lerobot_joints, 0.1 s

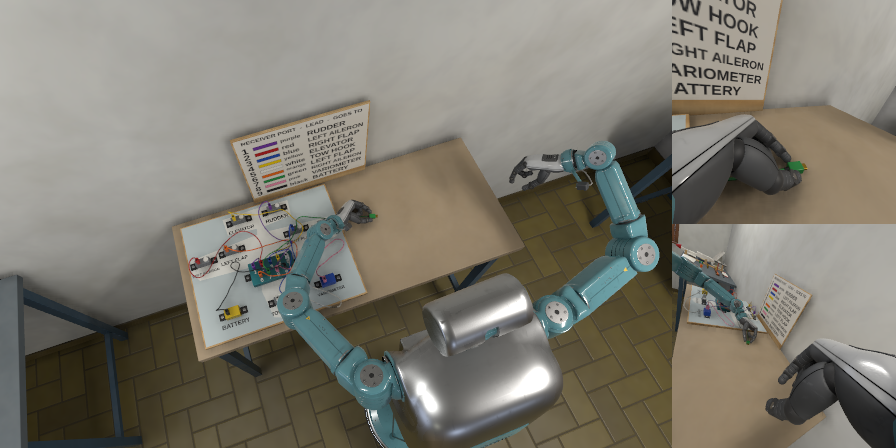R joints 101 81 -62 89 124 -81 -22, 474 -389 242, -4 31 -95, 75 64 18, 15, tips 15 26 124, 15 68 126, 7 44 74. L joints 83 29 -88 66 135 -29 0, 632 26 12, -24 -78 -57, -95 30 -1, 7, tips 17 -31 125, 16 -64 126, 7 -44 74. Torso joints 229. Base. Camera 28 336 1356, 41 -13 -90, -33 -94 -2
{"right_j1.pos": 100.6, "right_j2.pos": 80.8, "right_j3.pos": -62.4, "right_j4.pos": 89.4, "right_j5.pos": 124.3, "right_j6.pos": -80.9, "right_j7.pos": -22.4, "right_grip.pos": 15, "right_thumb_x.pos": 15.3, "right_thumb_y.pos": 26.2, "right_thumb_z.pos": 124.2, "right_index_x.pos": 15.5, "right_index_y.pos": 67.8, "right_index_z.pos": 125.6, "right_middle_x.pos": 6.5, "right_middle_y.pos": 43.9, "right_middle_z.pos": 74.2, "left_j1.pos": 82.7, "left_j2.pos": 29.2, "left_j3.pos": -88.1, "left_j4.pos": 66.2, "left_j5.pos": 135.1, "left_j6.pos": -28.6, "left_j7.pos": 0.4, "left_grip.pos": 8, "left_thumb_x.pos": 16.6, "left_thumb_y.pos": -31.5, "left_thumb_z.pos": 124.8, "left_index_x.pos": 15.7, "left_index_y.pos": -63.6, "left_index_z.pos": 126.1, "left_middle_x.pos": 6.5, "left_middle_y.pos": -44.1, "left_middle_z.pos": 73.9, "t1.pos": 229.2, "forward.pos": 0.0, "left.pos": 0.0, "turn_left.pos": 0.0}

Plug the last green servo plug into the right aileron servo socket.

{"right_j1.pos": 100.7, "right_j2.pos": 80.8, "right_j3.pos": -62.4, "right_j4.pos": 89.3, "right_j5.pos": 124.3, "right_j6.pos": -80.9, "right_j7.pos": -22.4, "right_grip.pos": 16, "right_thumb_x.pos": 15.3, "right_thumb_y.pos": 25.4, "right_thumb_z.pos": 124.8, "right_index_x.pos": 15.4, "right_index_y.pos": 68.0, "right_index_z.pos": 125.6, "right_middle_x.pos": 6.5, "right_middle_y.pos": 43.8, "right_middle_z.pos": 74.2, "left_j1.pos": 82.5, "left_j2.pos": 29.1, "left_j3.pos": -88.4, "left_j4.pos": 66.0, "left_j5.pos": 135.0, "left_j6.pos": -28.9, "left_j7.pos": 0.3, "left_grip.pos": 0, "left_thumb_x.pos": 14.6, "left_thumb_y.pos": -36.9, "left_thumb_z.pos": 124.3, "left_index_x.pos": 15.7, "left_index_y.pos": -56.1, "left_index_z.pos": 125.6, "left_middle_x.pos": 6.5, "left_middle_y.pos": -44.0, "left_middle_z.pos": 74.0, "t1.pos": 229.0, "forward.pos": 0.0, "left.pos": 0.0, "turn_left.pos": 0.0}
